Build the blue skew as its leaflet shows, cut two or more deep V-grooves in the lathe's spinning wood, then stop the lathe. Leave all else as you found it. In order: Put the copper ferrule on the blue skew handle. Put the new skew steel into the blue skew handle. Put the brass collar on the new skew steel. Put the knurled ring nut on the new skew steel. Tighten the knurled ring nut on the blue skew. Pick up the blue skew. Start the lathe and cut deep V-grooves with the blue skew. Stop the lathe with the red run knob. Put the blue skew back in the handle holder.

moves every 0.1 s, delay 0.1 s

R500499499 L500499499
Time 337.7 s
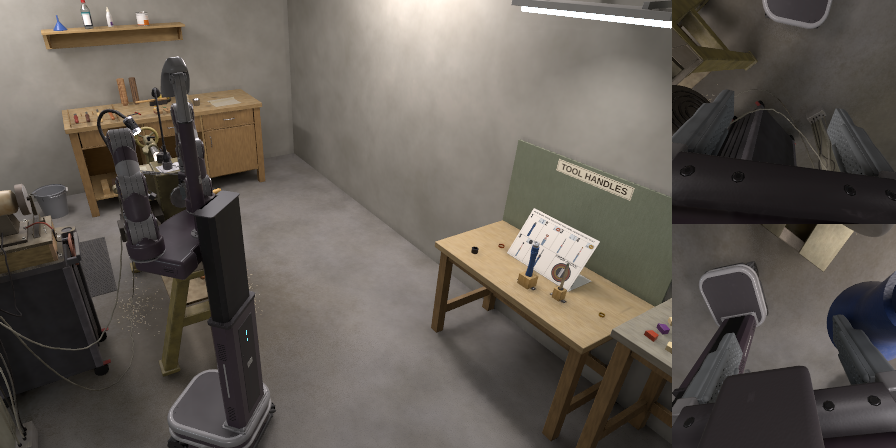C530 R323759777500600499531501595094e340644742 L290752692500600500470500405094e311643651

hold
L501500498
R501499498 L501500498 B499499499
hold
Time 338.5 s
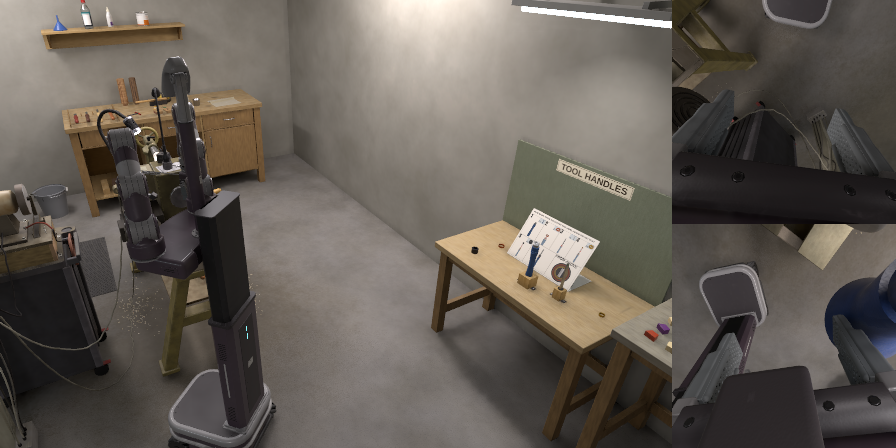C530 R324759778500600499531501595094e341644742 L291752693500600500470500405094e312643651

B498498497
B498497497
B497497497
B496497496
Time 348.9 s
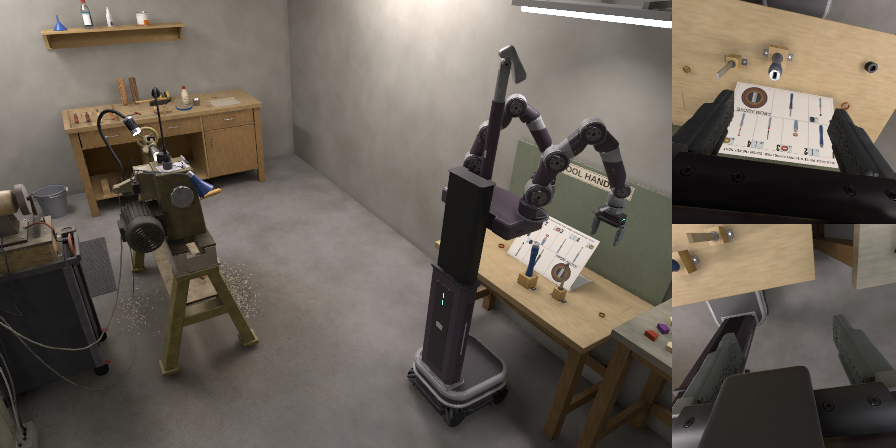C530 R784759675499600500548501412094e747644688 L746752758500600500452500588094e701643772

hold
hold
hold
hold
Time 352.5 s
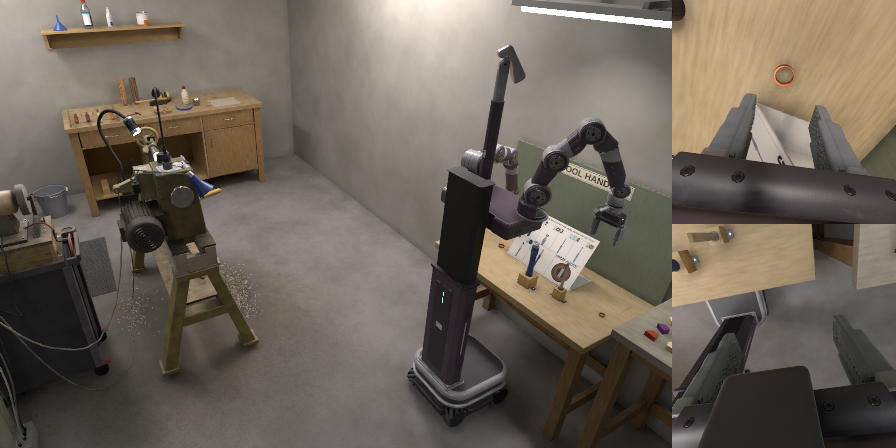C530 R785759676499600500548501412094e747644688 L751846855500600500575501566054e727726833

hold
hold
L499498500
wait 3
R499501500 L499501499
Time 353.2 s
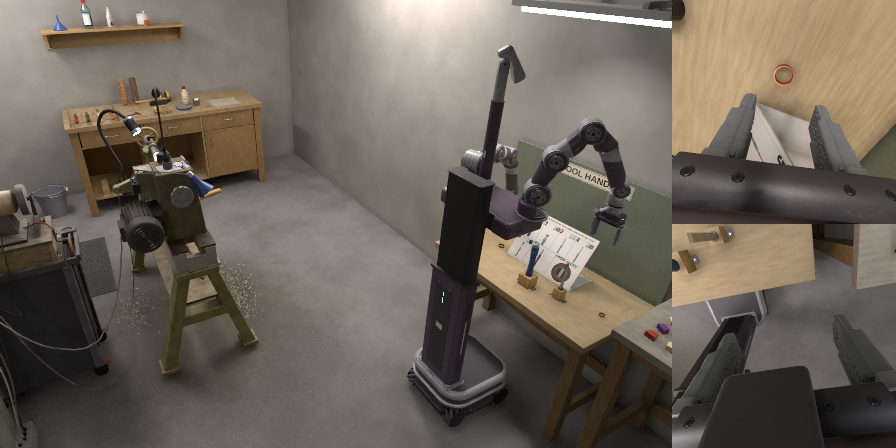C530 R785759676499600500548501412094e747644688 L751845855500600500575500566054e727726833

R499507500e501508500 L499507499e501507501
R499515500e500516500 L499515500e501515501
R499522500e501522500 L499522500e500523500
R499526499e504524499 L500526500e499527499
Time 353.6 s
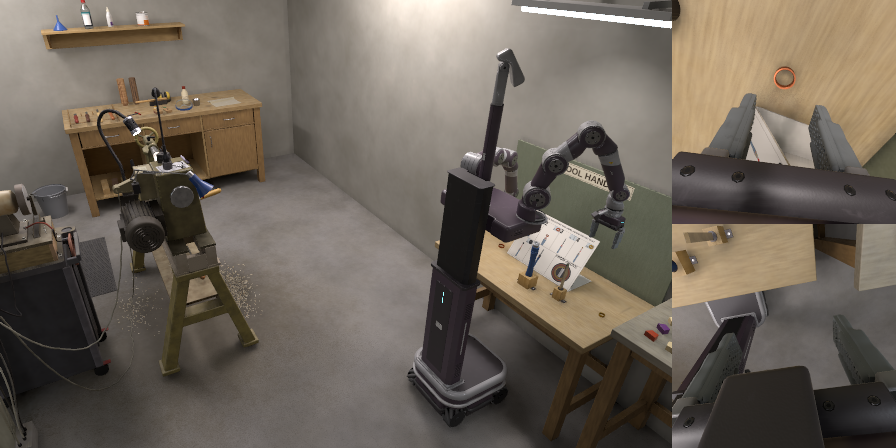C530 R785764676499600500548501412094e748648688 L751850855500600500575500567054e727729834

R499525499e503524499 L499525500e499526499
R499522500e500522500 L499521500e500522500
R498521500e500522501 L499521500e500522500
R498520500e500521500 L499520500e500521500
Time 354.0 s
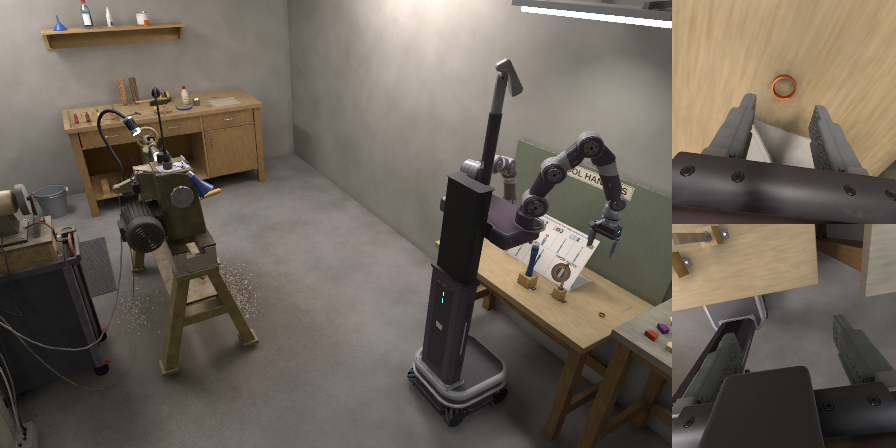C530 R785774676499600500548501412094e749658688 L751861855500600500575500567054e727740833

R499519500e500521500 L499519499e500520500
R499515500e497519501 L499515499e500516500
R499508499e495513502 L500508500e501509500
hold
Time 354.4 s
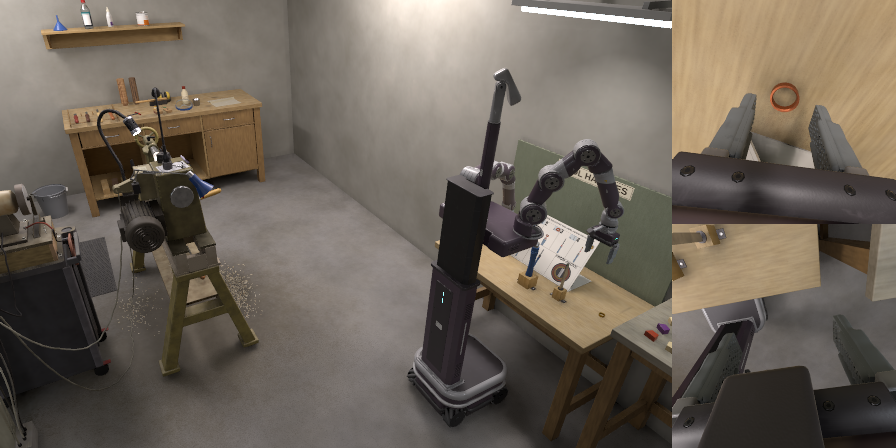C530 R785782676499600500548501412094e748666688 L751868855500600500575500567054e727748833

L499499500
R499499500
hold
hold
L500505499
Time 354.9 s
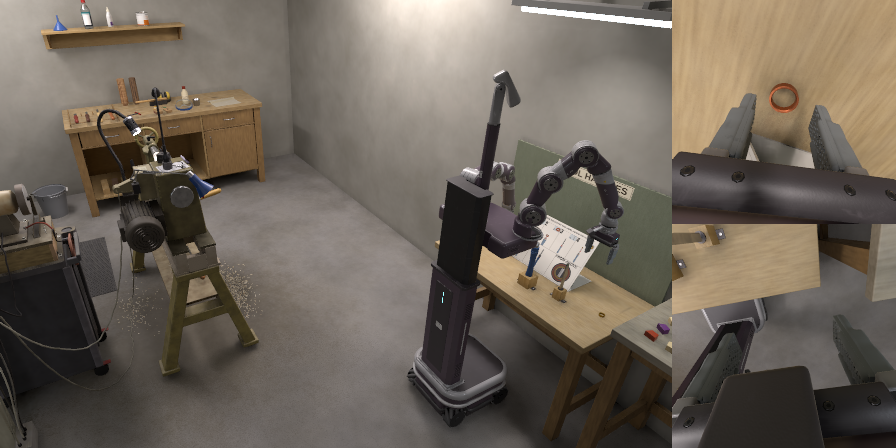C530 R785782676499600500548501412094e747668688 L751868855500600500575500567054e727749834

L501512498500499499500
L501520498
L501525498
L500522499
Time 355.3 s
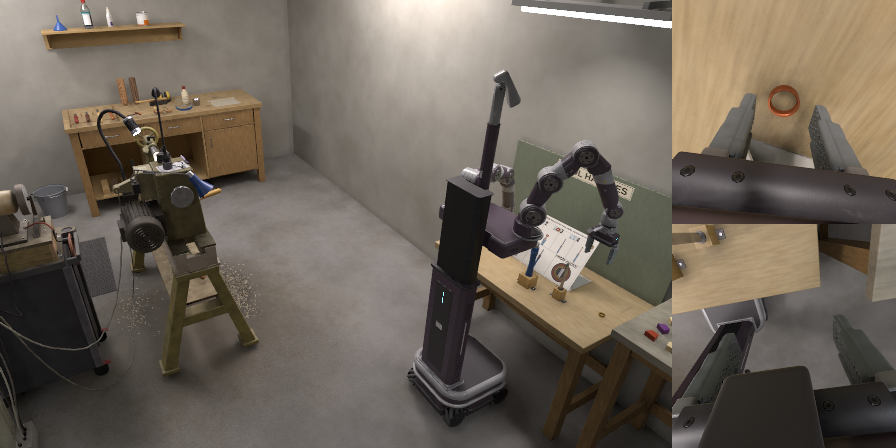C530 R785782676499600500548501412094e747668688 L751873855500600500574500567054e727754833

L499513500
L499506500
hold
hold
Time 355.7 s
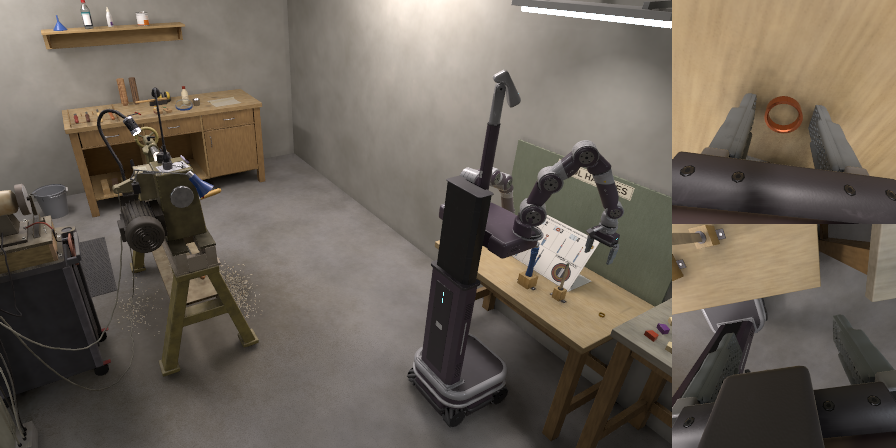C530 R785782676499600500548501412094e747668688 L752880854500600500574500567054e726762831

hold
L499500500500500500460
L499499500500500500460
L499499500500500500460
L499499500500500500490
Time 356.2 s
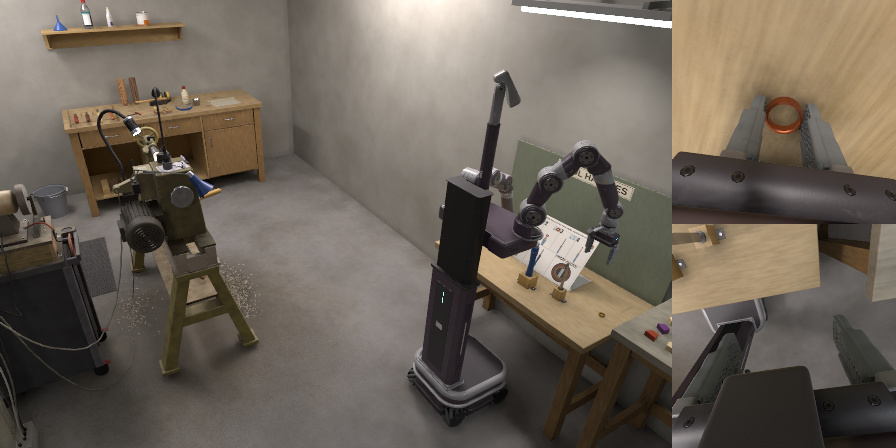C530 R785782676499600500548501412094e747668688 L752880854500600500574500567034e726762831

L499500500500500500490
L499499499500500500490
hold
L500493500
L500485500
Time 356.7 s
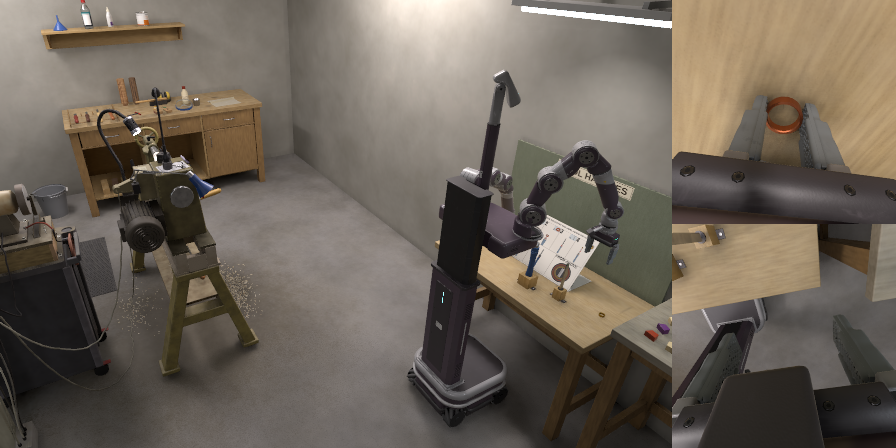C530 R785782676499600500548501412094e747668688 L751880854500600500574500567034e726762831

L499474500
L499464500
L499458500
L499456500
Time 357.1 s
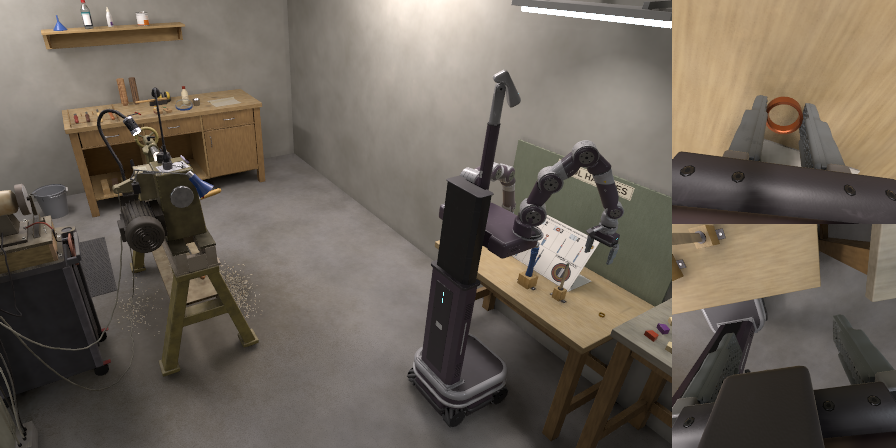C530 R785782676499600500548501412094e747668688 L752868854501600500574499567034e727751833

L499462500
L499470500
L499481500
L499492500
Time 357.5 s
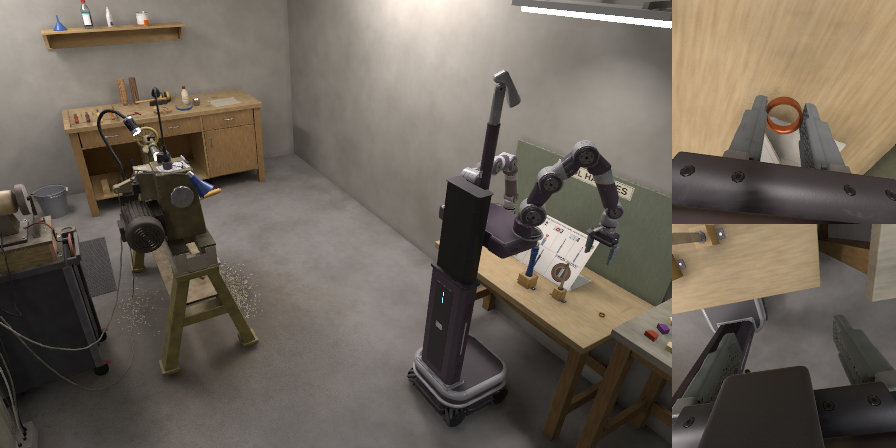C530 R785782676499600500548501412094e747668688 L752854854501600500574500567034e728735833

hold
hold
B499499500
B493492500
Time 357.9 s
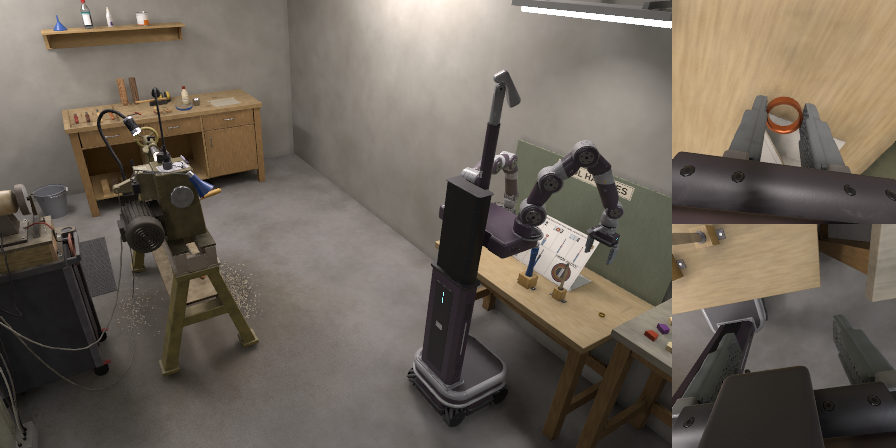C530 R785782676499600500548501412094e747668688 L751853854500600500574500567034e728733833

B484481500
B474470501
B467462501
B463457500
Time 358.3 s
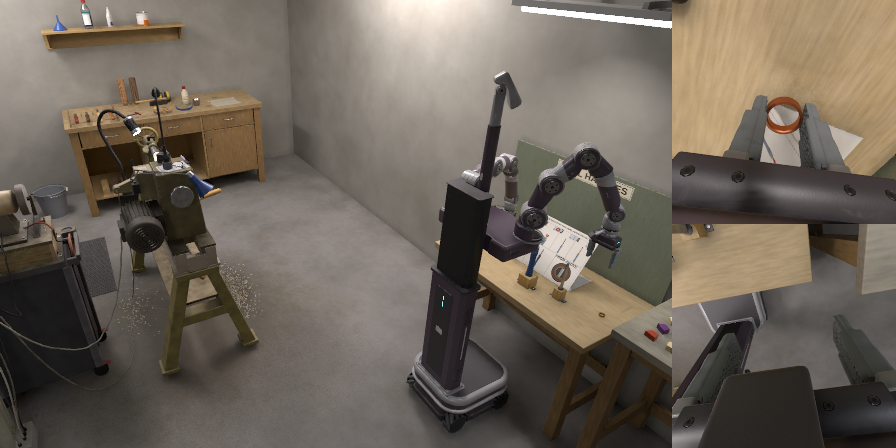C530 R782782665499600500548500412094e745668679 L749853843500600499574500567034e726733824

B463456500
B465459500
B470465501
B479475500
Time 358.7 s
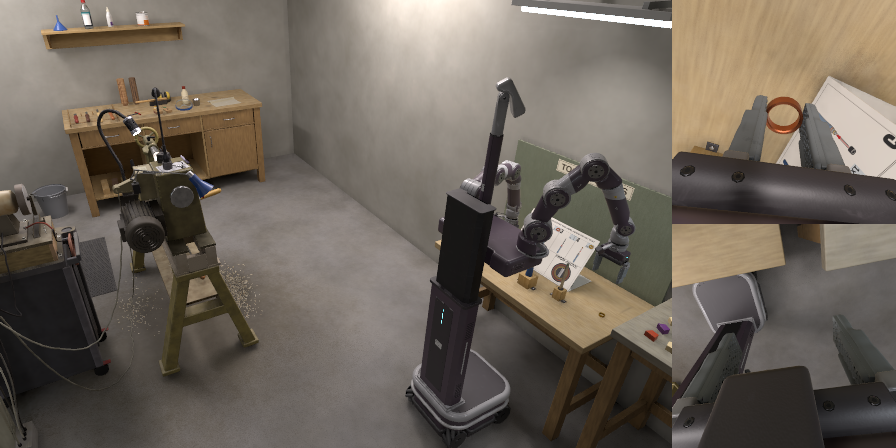C530 R777782640499600501548501412094e741668656 L744853819500600500574500567034e721733801

B489487500
hold
hold
L500501502
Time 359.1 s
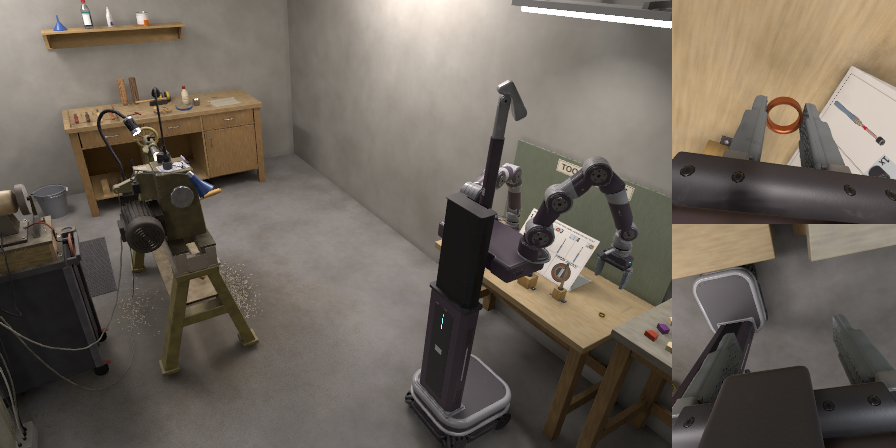C530 R776782634499600501548501412094e738668647 L742853813500600500574500567034e719734792

hold
hold
hold
hold
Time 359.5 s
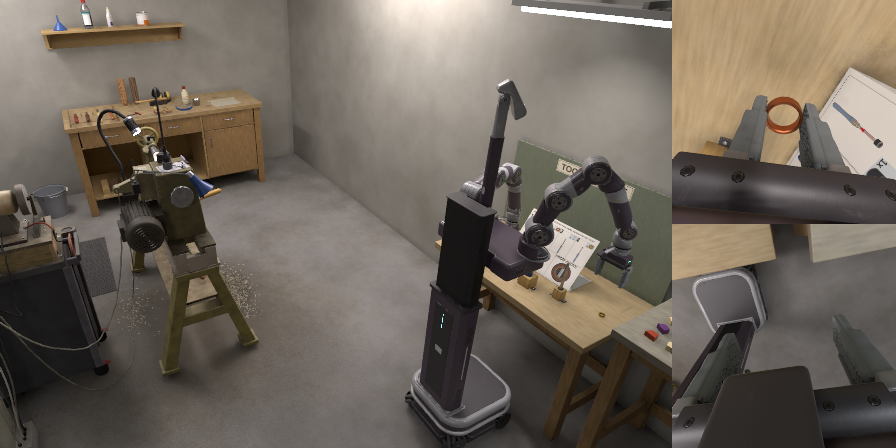C530 R776782634499600500548501412094e739668647 L742853813500600500574500567034e719733792

hold
R499500502500501500500 L500499500
R501504503502504501500 L500495496500497500500
R503510506504509502500 L501490491500494500500
